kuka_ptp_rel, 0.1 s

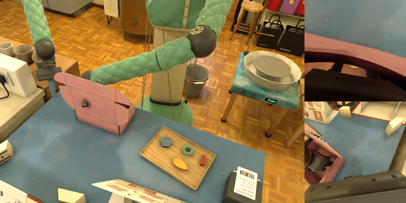R joints 81 88 -111 116 61 -19 18, 662 -532 141, 65 29 -70, 41 -91 0, 0. L joints 81 -12 -117 76 76 -62 81, 658 -369 17, 17 -5 -98, -26 -96 0, 54. Torso joints 795. Camera 1379 -34 888, -71 -4 -71, -11 99 5

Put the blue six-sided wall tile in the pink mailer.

R: PTP_REL {A1 -0.02, A2 0.01, A3 -0.01, A4 0.02, A5 -0.09, A6 0.02, A7 0.07}
L: PTP_REL {A1 1.00, A2 0.42, A3 0.87, A4 1.28, A5 0.36, A6 -0.89, A7 0.30}
